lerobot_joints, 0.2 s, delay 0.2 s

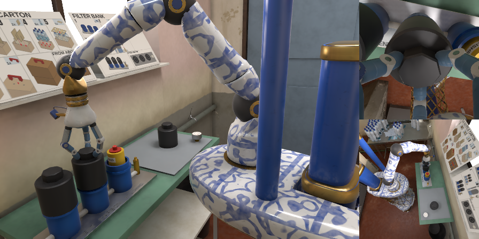R joints -46 30 -4 92 2 58 138, 424 335 206, 1 -1 -100, -11 -99 0, 43, tips 0 -29 146, 27 15 146, -24 15 146. Torso joints 566. Base. Camera -276 679 541, 64 -70 -32, -75 -66 -5
{"j1.pos": -45.6, "j2.pos": 30.1, "j3.pos": -3.6, "j4.pos": 92.0, "j5.pos": 1.6, "j6.pos": 57.9, "j7.pos": 137.7, "grip.pos": 30, "thumb_x.pos": 0.0, "thumb_y.pos": -29.2, "thumb_z.pos": 146.0, "index_x.pos": 26.5, "index_y.pos": 14.6, "index_z.pos": 145.7, "middle_x.pos": -24.1, "middle_y.pos": 15.3, "middle_z.pos": 145.8, "t1.pos": 565.5, "forward.pos": 0.0, "left.pos": 0.0, "turn_left.pos": 0.0}

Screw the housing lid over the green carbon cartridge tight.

{"j1.pos": -49.7, "j2.pos": 29.8, "j3.pos": -9.2, "j4.pos": 92.5, "j5.pos": 4.9, "j6.pos": 57.4, "j7.pos": 160.1, "grip.pos": 20, "thumb_x.pos": 0.0, "thumb_y.pos": -5.2, "thumb_z.pos": 135.4, "index_x.pos": -0.4, "index_y.pos": -2.4, "index_z.pos": 130.7, "middle_x.pos": 0.5, "middle_y.pos": -3.4, "middle_z.pos": 130.9, "t1.pos": 565.8, "forward.pos": 0.1, "left.pos": -0.2, "turn_left.pos": 0.0}
